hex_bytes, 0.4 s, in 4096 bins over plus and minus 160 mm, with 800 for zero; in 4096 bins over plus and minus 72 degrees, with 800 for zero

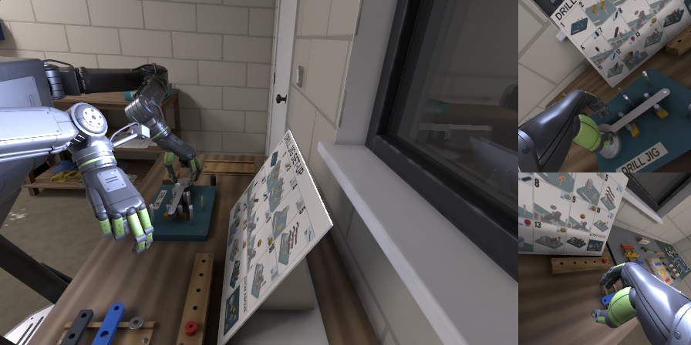R -221 354 434, 0 100 0, 75 0 -66, 47, tips 15 16 124, 24 78 125, 6 78 126, -10 40 66, -22 39 59. L -205 393 752, 0 100 0, -100 0 2, 31, tips 15 -24 124, 24 -70 125, 7 -70 125, -10 -40 66, -22 -39 59. Base. Camera 478, 2 43 90, 100 -6 0

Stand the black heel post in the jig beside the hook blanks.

8057F77FC80080080082B80080080080080080080080080080080080080080080047A65F7A17F880999AADE800800800800800800800800800800800800800800800800800800
